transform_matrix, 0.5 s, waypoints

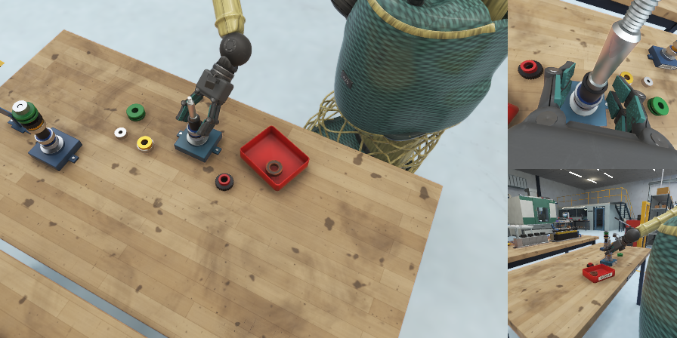R 702 1 105, 72 38 -58, 48 -88 1, 66. Camera 805 639 966, -20 -44 -87, -92 40 1
matrix: 0.508 0.476 0.718 0.702 0.280 -0.880 0.385 0.001 0.815 0.006 -0.580 0.105; gripper: 0.066

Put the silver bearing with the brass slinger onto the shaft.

matrix: 0.544 0.467 0.697 0.703 0.288 -0.884 0.368 0.001 0.788 0.001 -0.616 0.126
